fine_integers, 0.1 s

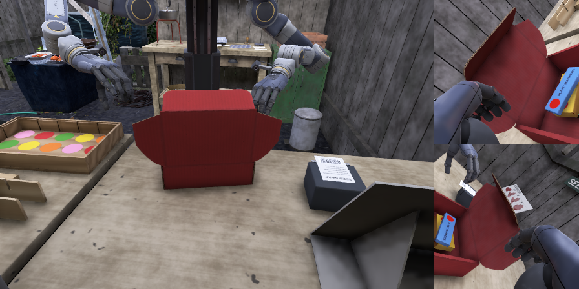R 432 -247 217, 34 27 -90, 43 81 41, 78, tips 15 0 124, 21 93 125, 4 93 125, -13 94 122, -28 95 107. L 428 143 160, 37 -17 -91, -65 65 -39, 63, tips 15 -8 124, 21 -86 126, 4 -86 125, -12 -86 121, -28 -88 109. Base. Camera 1084 -46 445, -87 9 -49, 9 100 2
43165,-24721,21688,7388,27285,5239,7779,1464,20,12427,2116,9304,12514,381,9293,12475,-1278,9419,12203,-2781,9459,10722,42794,14340,15976,-11204,26000,-4493,6287,1531,-773,12442,2119,-8568,12551,377,-8553,12520,-1239,-8564,12140,-2783,-8824,10916,0,0,0

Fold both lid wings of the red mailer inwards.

43179,-24748,21674,7393,27285,5238,7823,1466,-20,12427,2112,9323,12511,383,9311,12477,-1276,9437,12202,-2775,9475,10734,43004,17654,17644,-10061,26457,-4785,6279,1546,-783,12444,2121,-8625,12549,380,-8569,12523,-1237,-8492,12136,-2779,-8809,10921,-1,2,-2
